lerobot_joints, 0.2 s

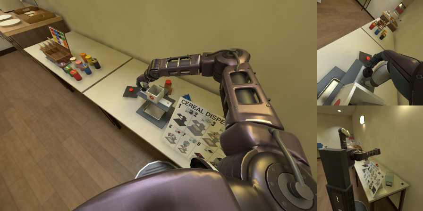R joints 90 33 -108 92 71 -38 31, 566 -44 179, -1 0 -100, 78 62 0, 38, tips 13 14 105, 20 64 105, 6 64 105, -8 34 56, -18 32 50. Torso joints 695. Base. Camera 121 -20 644, 54 -14 -83, -25 -97 0
{"j1.pos": 90.4, "j2.pos": 33.3, "j3.pos": -108.2, "j4.pos": 91.5, "j5.pos": 71.2, "j6.pos": -38.4, "j7.pos": 30.9, "grip.pos": 47, "thumb_x.pos": 13.0, "thumb_y.pos": 13.9, "thumb_z.pos": 104.8, "index_x.pos": 20.1, "index_y.pos": 64.3, "index_z.pos": 105.4, "middle_x.pos": 5.5, "middle_y.pos": 64.4, "middle_z.pos": 105.1, "ring_x.pos": -8.2, "ring_y.pos": 33.8, "ring_z.pos": 55.7, "little_x.pos": -17.6, "little_y.pos": 32.4, "little_z.pos": 49.9, "t1.pos": 694.7, "forward.pos": 0.0, "left.pos": 0.0, "turn_left.pos": 0.0}

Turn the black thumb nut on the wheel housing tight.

{"j1.pos": 90.3, "j2.pos": 33.4, "j3.pos": -108.2, "j4.pos": 91.8, "j5.pos": 70.3, "j6.pos": -38.5, "j7.pos": 31.7, "grip.pos": 43, "thumb_x.pos": 13.0, "thumb_y.pos": 20.0, "thumb_z.pos": 104.8, "index_x.pos": 20.1, "index_y.pos": 58.2, "index_z.pos": 105.4, "middle_x.pos": 5.6, "middle_y.pos": 58.5, "middle_z.pos": 105.1, "ring_x.pos": -8.2, "ring_y.pos": 33.7, "ring_z.pos": 55.1, "little_x.pos": -17.4, "little_y.pos": 32.3, "little_z.pos": 49.9, "t1.pos": 694.7, "forward.pos": 0.1, "left.pos": 0.1, "turn_left.pos": 0.0}
